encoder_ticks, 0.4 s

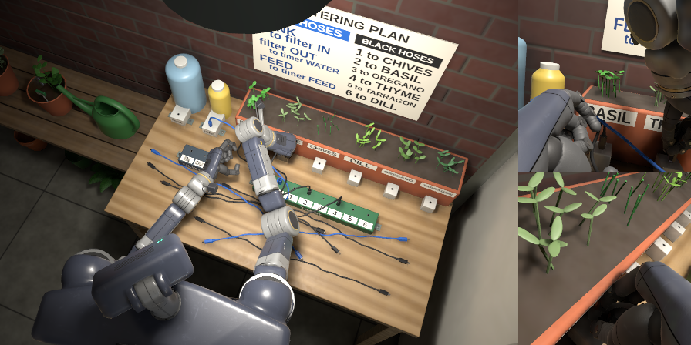R joints -1 62 -33 44 -8 -100 105, 664 -186 920, 19 5 -98, 10 -99 -3, 0, tips 17 43 124, 25 54 126, 5 39 118, -10 41 61, -21 40 55. L joints 14 18 -45 91 -5 -24 66, 583 -46 962, 46 -72 -52, -87 -25 -43, 26, tips 16 -19 107, 16 -75 107, 6 -43 74, -10 -40 66, -21 -39 60. Torso joints 588. Base. Camera -111 -236 2372, 42 7 -91, 14 -99 -2
2031,2752,1672,2550,1954,909,3246,0,17,43,124,25,54,126,5,39,118,-10,41,61,-21,40,55,2209,2256,1531,3086,1992,1771,2804,26,16,-19,107,16,-75,107,6,-43,74,-10,-40,66,-21,-39,60,588,0,0,2048

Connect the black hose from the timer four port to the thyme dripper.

2020,2747,1675,2512,1961,935,3257,0,16,46,123,23,50,124,7,50,125,-10,41,61,-21,40,55,2206,2261,1532,3081,1993,1771,2808,26,16,-18,106,16,-75,107,7,-43,75,-10,-40,66,-21,-39,60,587,0,0,2048
